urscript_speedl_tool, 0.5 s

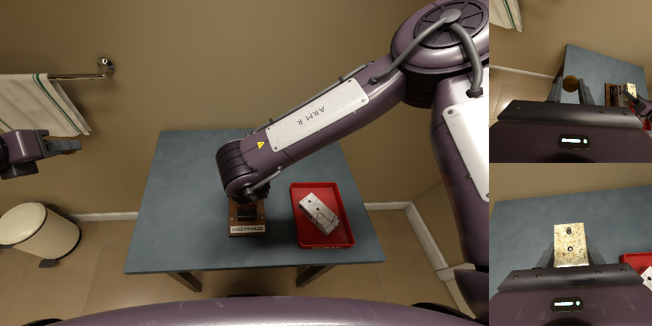R 4 508 367, -3 69 72, 100 0 4, 56. L -375 347 300, 15 71 69, 96 -27 6, 29. Base. Head -2 53. Camera 633, 0 80 60, 100 0 0

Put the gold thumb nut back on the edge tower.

speedl(in_tool([0.002, 0.001, -0.001, 0.00, 0.00, 0.00]), a=5) # right
rq_move(75) # right
speedl(in_tool([0.001, 0.003, 0.001, 0.00, 0.00, 0.00]), a=5) # left
rq_move(255) # left
set_base([0.000, 0.000, 0.000])
set_head([0.00, 0.00])
